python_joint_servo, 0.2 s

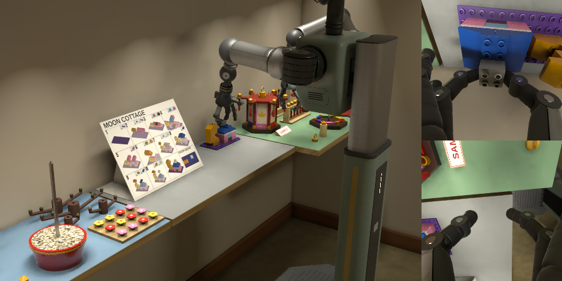R joints 122 60 -124 142 -75 5 -11, 348 -271 948, 0 0 -100, -100 2 0, 38, tips 0 -29 145, 23 98 133, 0 27 146, -23 101 131. L joints 94 -12 -113 56 -66 8 70, 611 -111 875, 17 -5 -98, 3 100 -5, 24, tips 0 22 144, 23 -78 145, 0 -20 146, -23 -78 145. Torso joints 724. Base. Camera -741 1928 1603, 54 -78 -32, -82 -57 0
right.servo_j([2.135, 1.053, -2.158, 2.479, -1.308, 0.093, -0.191])
right.gripper.move(0.038)
right.move_thumb(0.000, -0.029, 0.145)
right.move_index(0.023, 0.098, 0.133)
right.move_middle(0.000, 0.027, 0.146)
right.move_ring(-0.023, 0.101, 0.131)
left.servo_j([1.645, -0.206, -1.965, 0.983, -1.151, 0.141, 1.214])
left.gripper.move(0.024)
left.move_thumb(0.000, 0.022, 0.144)
left.move_index(0.023, -0.078, 0.145)
left.move_middle(0.000, -0.020, 0.146)
left.move_ring(-0.023, -0.078, 0.145)
torso.move(0.724)
base.move(0.000, 0.000, 0.000)

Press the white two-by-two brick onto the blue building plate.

right.servo_j([2.134, 1.052, -2.159, 2.471, -1.308, 0.096, -0.198])
right.move_thumb(0.000, -0.028, 0.145)
right.move_index(0.023, 0.103, 0.129)
right.move_ring(-0.023, 0.103, 0.129)
left.servo_j([1.628, -0.217, -1.979, 0.957, -1.141, 0.146, 1.202])
left.gripper.move(0.009)
left.move_thumb(0.000, -0.010, 0.128)
left.move_middle(0.000, 0.026, 0.116)
